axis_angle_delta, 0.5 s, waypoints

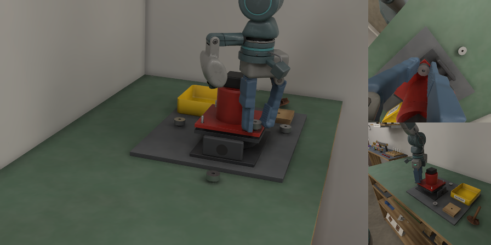R 517 153 90, 0 0 -100, 64 77 0, 24. Camera 40 1086 488, 53 -77 -36, -82 -58 4

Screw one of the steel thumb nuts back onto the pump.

position: 0.6 0.1 0.0; rotation: 0.00 0.01 -1.00 16.2; gripper: 3.4
